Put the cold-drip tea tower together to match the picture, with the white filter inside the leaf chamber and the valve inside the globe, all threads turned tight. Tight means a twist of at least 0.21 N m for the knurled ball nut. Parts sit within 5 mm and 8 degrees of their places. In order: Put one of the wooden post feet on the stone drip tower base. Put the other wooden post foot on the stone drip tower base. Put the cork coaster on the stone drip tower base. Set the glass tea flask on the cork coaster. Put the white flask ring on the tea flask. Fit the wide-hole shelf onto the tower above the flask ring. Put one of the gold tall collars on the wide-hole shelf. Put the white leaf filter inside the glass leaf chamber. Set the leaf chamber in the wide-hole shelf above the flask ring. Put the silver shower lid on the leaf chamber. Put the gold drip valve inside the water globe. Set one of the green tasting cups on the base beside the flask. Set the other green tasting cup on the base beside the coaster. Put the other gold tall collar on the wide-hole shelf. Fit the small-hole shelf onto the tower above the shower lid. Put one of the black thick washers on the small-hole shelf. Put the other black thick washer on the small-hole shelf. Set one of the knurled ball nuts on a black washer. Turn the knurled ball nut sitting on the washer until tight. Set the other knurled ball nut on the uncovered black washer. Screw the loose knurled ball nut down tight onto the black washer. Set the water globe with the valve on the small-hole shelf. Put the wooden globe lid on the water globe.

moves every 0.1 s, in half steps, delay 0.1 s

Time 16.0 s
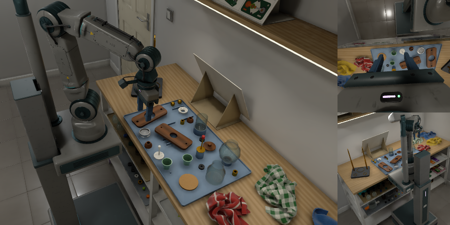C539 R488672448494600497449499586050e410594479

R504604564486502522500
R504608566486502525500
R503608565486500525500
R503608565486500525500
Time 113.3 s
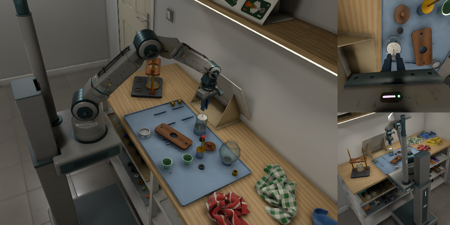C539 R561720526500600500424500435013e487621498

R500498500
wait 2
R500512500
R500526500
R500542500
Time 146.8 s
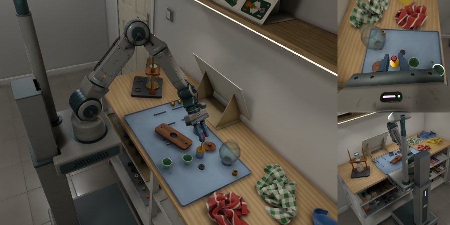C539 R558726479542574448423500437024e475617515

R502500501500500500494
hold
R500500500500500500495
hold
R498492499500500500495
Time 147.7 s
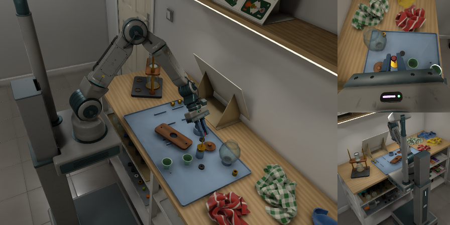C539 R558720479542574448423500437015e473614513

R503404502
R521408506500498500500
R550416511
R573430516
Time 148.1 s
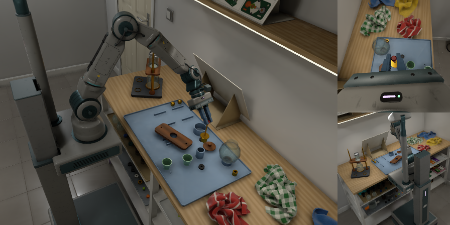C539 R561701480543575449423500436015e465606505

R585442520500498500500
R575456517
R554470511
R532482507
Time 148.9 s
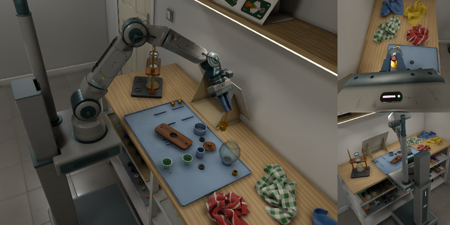C539 R581688485543575449424500435015e474612504

hold
R500498500
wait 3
R509502489
R520504475
R533506457
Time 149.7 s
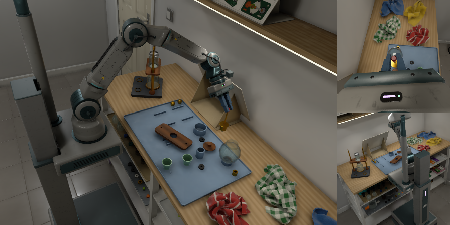C539 R581688485543574449424500435015e475612503

R542510449
R543514447
R535520454
R521530473
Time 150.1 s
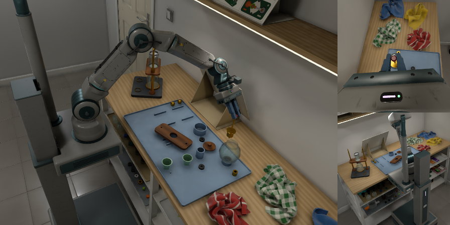C539 R589690475543575449424500435015e481616500

R507540490
R500548500
R499548502
R500544500
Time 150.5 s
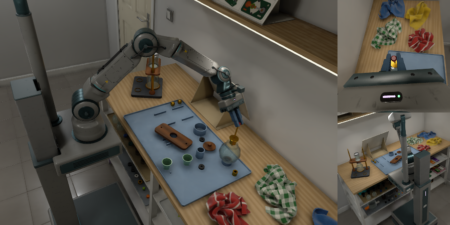C539 R592698471543574449424500435015e486620500

R500542500
R499544502
R499550502
R500564500
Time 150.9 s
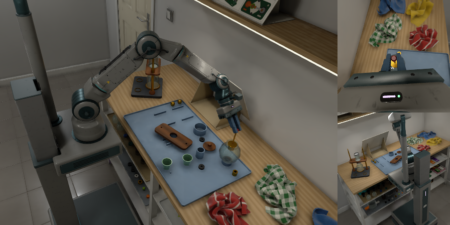C539 R592708471543575449424500435015e489623501

R500578500
R500570500
R500550500
R498530499
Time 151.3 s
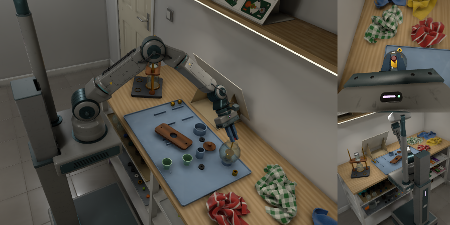C539 R592722472543575449424500435015e493629505

R497520500
R499510502
hold
hold
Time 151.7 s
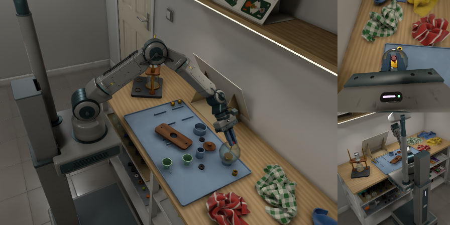C539 R592727471543575449424500435015e495632506

hold
R500500500500498500511
hold
hold
hold
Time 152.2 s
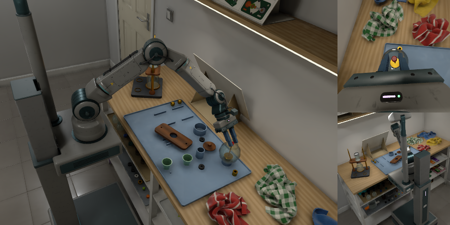C539 R592727471543575449424500435026e495632506

R499492502
R496476505
R490460507500502500500e480478507
R481452508e472470506
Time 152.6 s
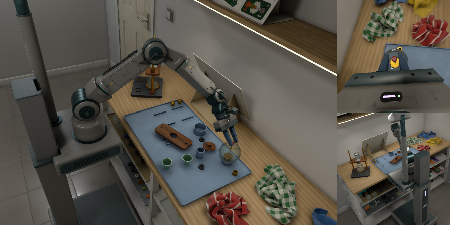C539 R592725472543575449424500435026e494631505

R482460507500502500500e476474502
R490478503e487486497
Re497496500
hold
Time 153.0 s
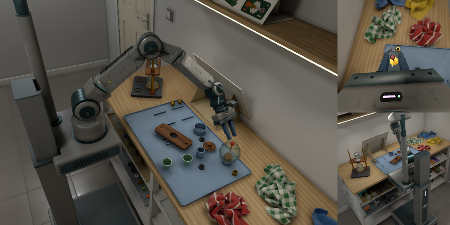C539 R588717473543575449423500436026e490626506

hold
hold
R462506496500506500536
R422514490500514500500
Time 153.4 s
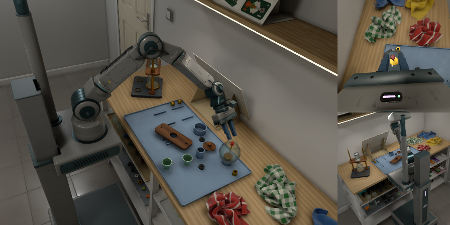C539 R589717473543575449423500436026e490626506

R389518487498520499500
R377524486500522500500
R373536485500522500500
R375546485500522500500
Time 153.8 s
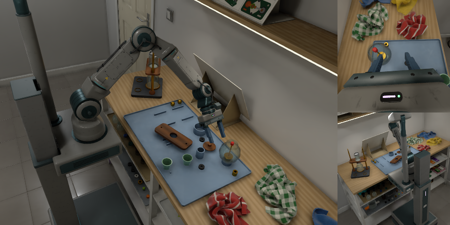C539 R569721471537574444416500445062e481620512

R389560487500520500500
R407566489499516502500
R438560492499512502500
R465542496
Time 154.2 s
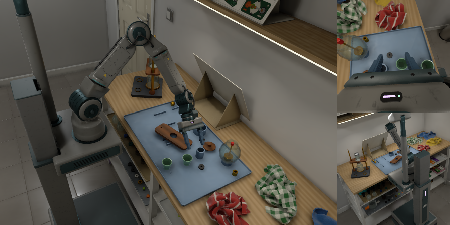C539 R546733468529574440410500457062e476621522

R487522497
hold
R500500500500502500500
hold
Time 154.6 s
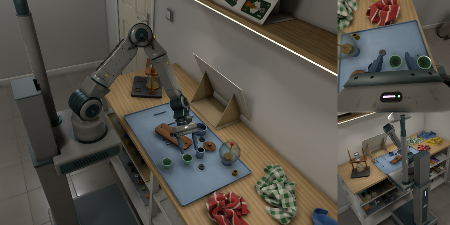C539 R541738467527574439409500459062e478624526

hold
hold
R500516500
R498536499
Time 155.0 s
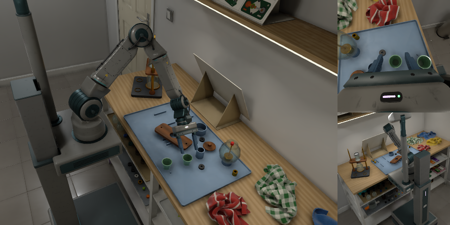C539 R541738467527574438408500460062e478624526

R498554499
R498560499
R497550500
R499534502
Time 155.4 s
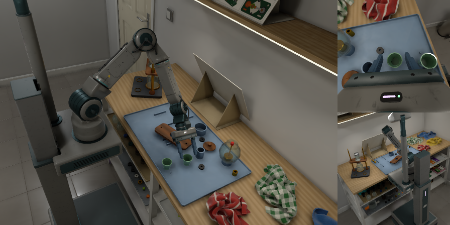C539 R541748467527574438408500460062e482633531

R500516500
hold
hold
hold
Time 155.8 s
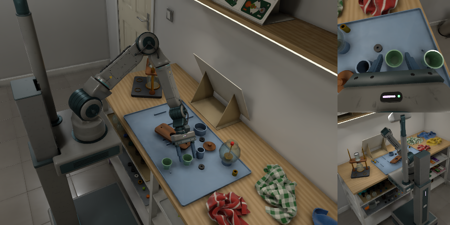C539 R541752467527574438408500460062e484637534

R500500500500500500494
hold
R500500500500500500494
hold
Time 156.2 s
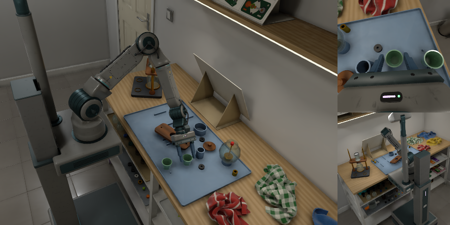C539 R541752467527574438408500460050e484637534

R500500500500500500494
hold
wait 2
R500490500500500500494
R500474500
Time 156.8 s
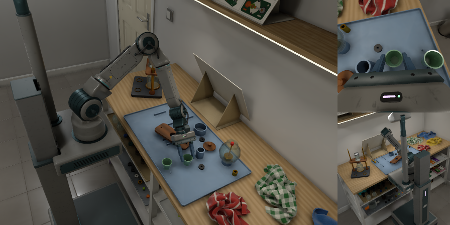C539 R541752467527574438408500460048e484637534

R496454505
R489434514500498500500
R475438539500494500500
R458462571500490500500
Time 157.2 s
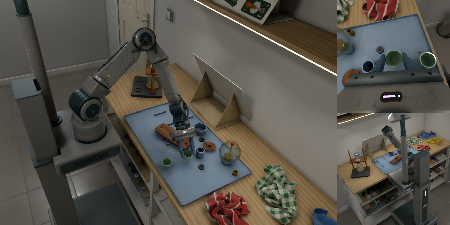C539 R540744468527574439408500460048e479629530

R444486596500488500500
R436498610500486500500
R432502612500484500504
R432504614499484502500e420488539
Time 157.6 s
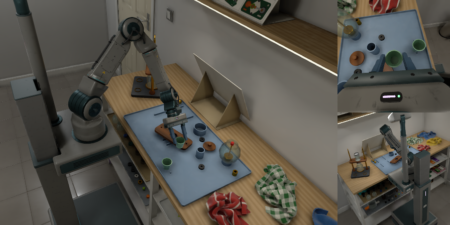C539 R529739486532574441412501452049e464622536

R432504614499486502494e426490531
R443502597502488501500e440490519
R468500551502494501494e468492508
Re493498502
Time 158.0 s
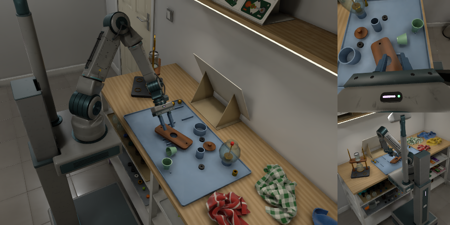C539 R515739508538574445418500443037e449619543

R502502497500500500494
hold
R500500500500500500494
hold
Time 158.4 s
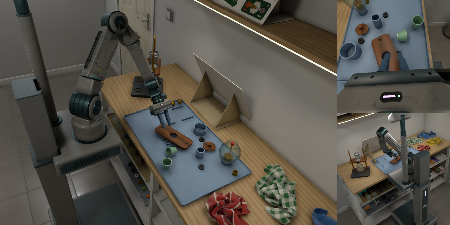C539 R514739510539574445418500442025e448619543

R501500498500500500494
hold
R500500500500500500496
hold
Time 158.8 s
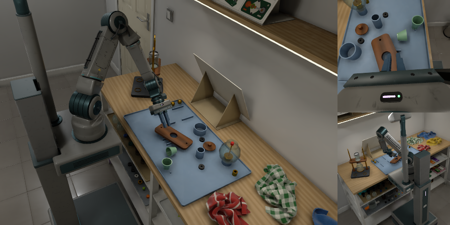C539 R514739510539574445418500442013e448619543

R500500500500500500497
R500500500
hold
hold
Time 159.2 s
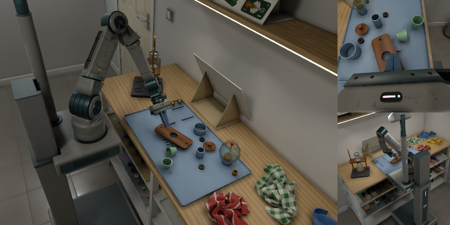C539 R514739510539574445418500442000e448619543

hold
hold
R499500494505508504540
R501502486511520506540
R502504471520538510540
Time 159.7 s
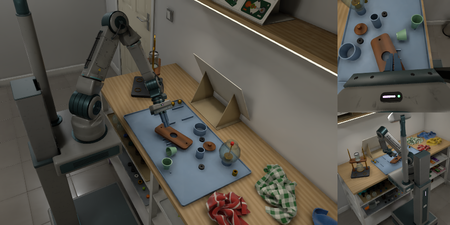C539 R514739510536576446416500446018e449619542

R502506464529554512529
R502506458534564511500
R501506456538566509500
R501504456540568503500
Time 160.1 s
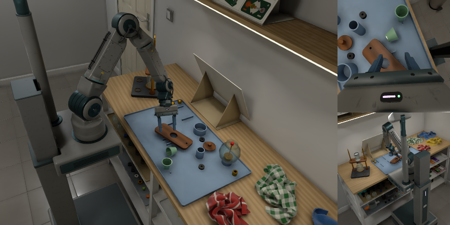C539 R515741502509588454402501482062e462614528

R503504457541568499500
R505506458540568493500
R506506456539570489500
R506504456537570485500
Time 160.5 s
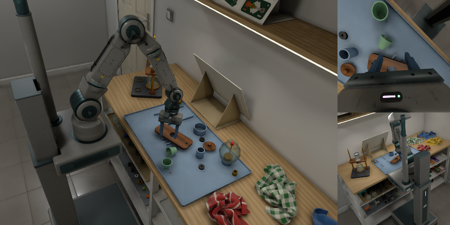C539 R516742493495598480405501530062e471610507

R507504458535568481500
R507504458531566476500
R506504459527560475500
R506502469517546481500
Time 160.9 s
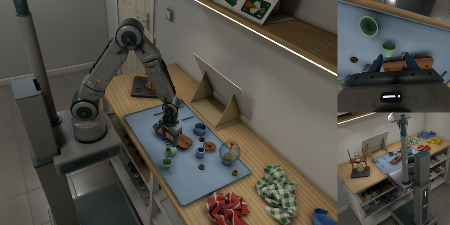C539 R517743484506600505430501572062e472608489

R503500480511530489500
R502500494505514494500
R500500497
hold
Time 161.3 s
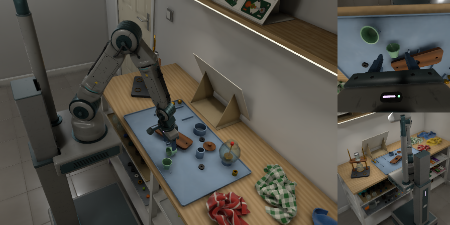C539 R518743481515598510445500583062e470606478

hold
hold
R500516500501500498500
R501534498501498498500
R502554497503498500500
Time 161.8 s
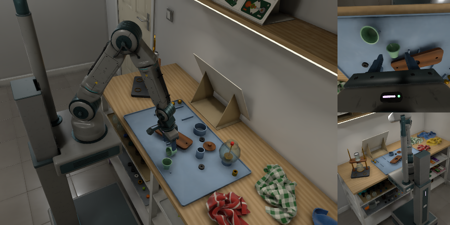C539 R518744481515598510445500583062e471607477

R501560498
R500550500501500498500
R500532500
R500516500
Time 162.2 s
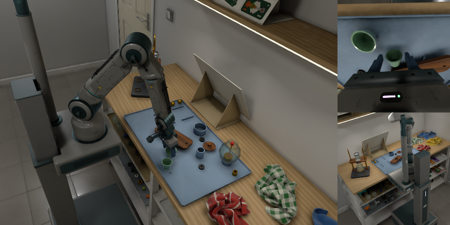C539 R518755480516598511444499583062e480614470

R500506500
hold
hold
R500500500500500500494
hold
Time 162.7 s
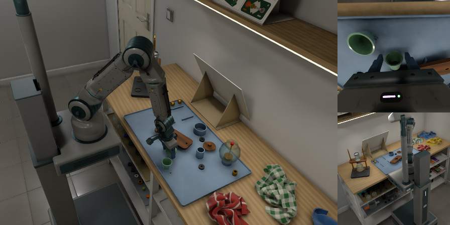C539 R518757480516598511444500583062e481616468

R500500500500500500494
hold
R500500500500500500494
hold
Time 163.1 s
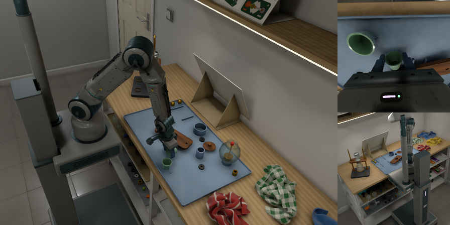C539 R518757480516598511444500583050e481616468

R500496500
R500482500
R499464502500500500494
R494440508499496502500
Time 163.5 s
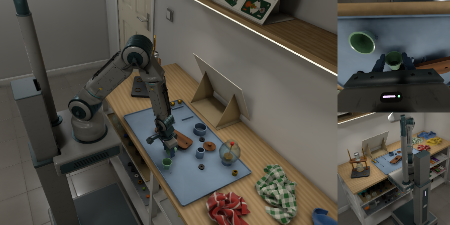C539 R518755480516598511444500583048e480615469

R486426522496490505500
R468438548490476513500
R450462575484464518500
R440478590480456520500
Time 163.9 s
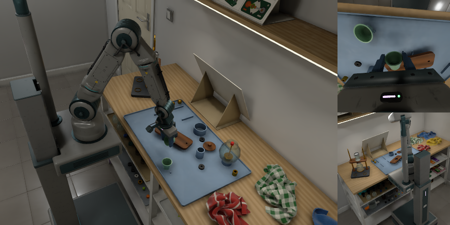C539 R513742487510599509435500576048e469606481

R438480594477454520500
R434480598474450520500
R432480604471448518500
R431480609471446515500
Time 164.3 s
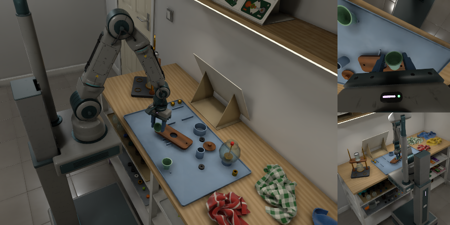C539 R500738507495600492413500549048e461603501

R429478609470446512500
R429478609467446510500
R430478610467446507500
R430478610466446502500e447520578
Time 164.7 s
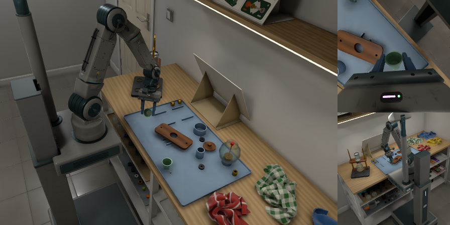C539 R485733529496594467401500513048e450604517

R431478609467446500500e445526579
R433480610467446497500
R437482611468444493500
R447488615467444487500
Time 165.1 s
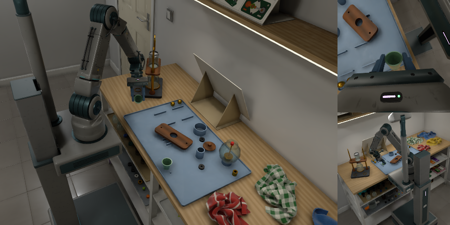C539 R471729552514584447403500474048e439609533

R454494621467442484500
R471506626468442483500
R484518629470442480500
R501530627475444476500
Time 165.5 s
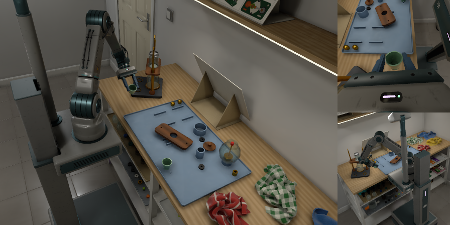C539 R463729577546567442422499437048e428622551

R512538625480446474500
R523540618482450474500
R527540606485454476500
R525532582490462480500
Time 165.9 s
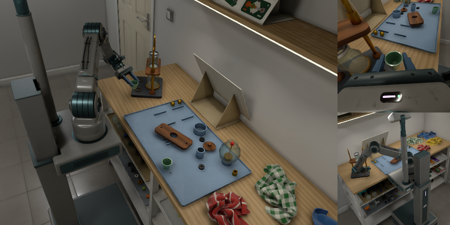C539 R465736603576547456450500414048e418642566

R517522556494474485500
R514514534496484492500
R510510520498490496500
R507504510
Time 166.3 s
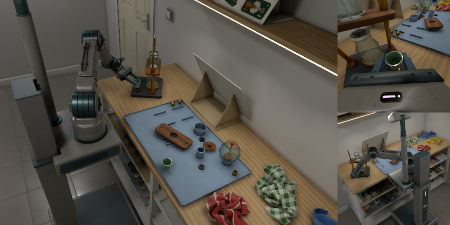C539 R467741614587538468465499406048e414654572

hold
hold
hold
hold
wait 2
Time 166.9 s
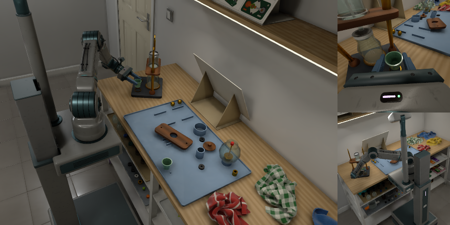C539 R468741615587538469466499406048e413655572

R501512498
R501524498
R501530498
R501528498
R501522498
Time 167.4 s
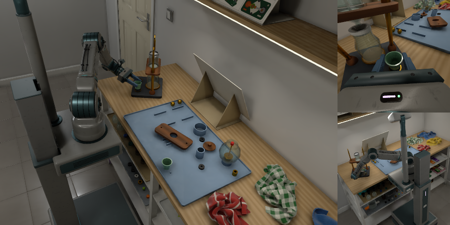C539 R468745614587538469466499406048e413658573

R501518498
hold
hold
R500500500
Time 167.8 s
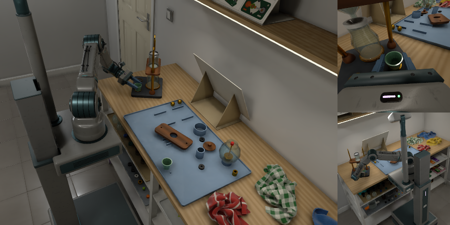C539 R468749614587538469466500406048e414661574

hold
R500500500500500500514
hold
hold
hold
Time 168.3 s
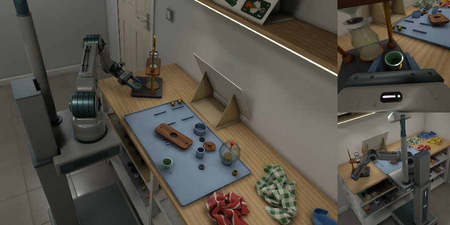C539 R468749614587538469466500406062e414661574

R497498500
R486494505
R469486511
R448474515
R436464511502502501500
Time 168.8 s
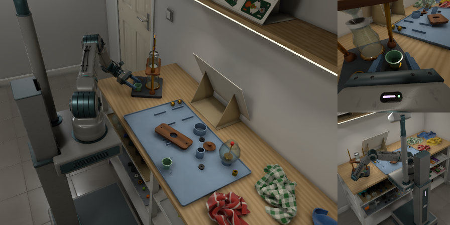C539 R465747615587538469466499406062e412661574

R457456484502506501500
R492452451502512504500
R528454418502518507500
R551460398504522508500
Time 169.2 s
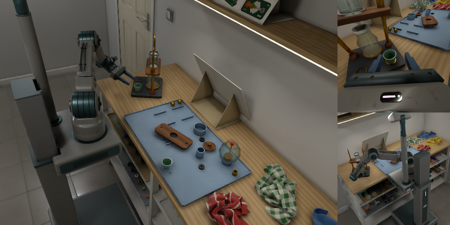C539 R457739612585539466463500407062e409653571

R565470389504524508500
R571482388505526509500
R575492389505528509500e550448468
R579498391505526509500
